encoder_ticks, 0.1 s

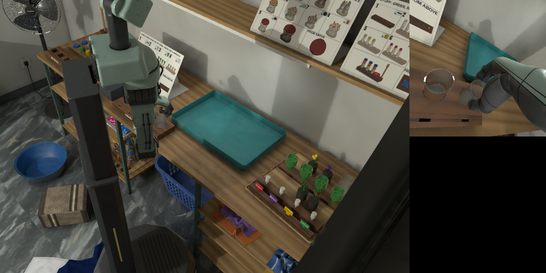R joints -82 9 105 -37 -102 66, 257 456 109, -1 0 -100, 100 8 -1, 51, tips 20 20 149, 31 90 150, 8 90 150, -13 51 67. Torso joints 714. Base. Camera -116 -1086 1400, 28 68 -68, 93 -36 3
1112,2156,3241,1631,883,2797,51,20,20,149,31,90,150,8,90,150,-13,51,67,714,0,0,2048

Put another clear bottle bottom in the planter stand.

1112,2154,3239,1632,887,2800,36,20,33,147,31,84,150,8,83,148,-13,51,68,714,0,0,2048
